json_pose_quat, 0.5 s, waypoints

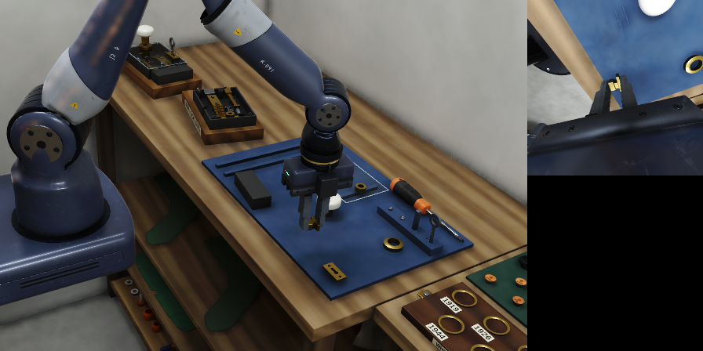R 436 -216 76, 0 0 -100, 99 -15 0, 19. Base. Camera -147 -972 755, 45 72 -53, 87 -50 7
{"arm": {"position": [0.436, -0.216, 0.076], "rotation": [0.000, 0.758, 0.652, 0.000], "gripper": 0.019}, "base": [0.000, 0.000, 0.000]}

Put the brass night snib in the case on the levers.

{"arm": {"position": [0.447, -0.037, 0.091], "rotation": [0.002, 0.762, 0.648, -0.001], "gripper": 0.000}}
